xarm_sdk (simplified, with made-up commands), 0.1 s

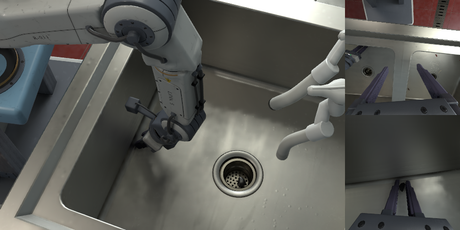R 526 -153 558, -45 20 -87, 40 92 0, 16. L 597 119 847, 0 0 -100, 0 100 0, 80. Camera 723 -608 1531, -13 47 -87, 98 17 -5
right.set_servo_cartesian([525.8, -153.2, 557.6, 180.0, -29.1, 156.3])
right.set_gripper_position(171)
left.set_servo_cartesian([597.4, 118.6, 846.8, -179.9, 0.0, 180.0])
left.set_gripper_position(850)

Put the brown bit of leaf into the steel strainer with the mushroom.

right.set_servo_cartesian([527.2, -154.0, 563.5, 180.0, -29.0, 156.3])
right.set_gripper_position(151)
left.set_servo_cartesian([597.4, 118.6, 846.9, -179.9, 0.0, 180.0])
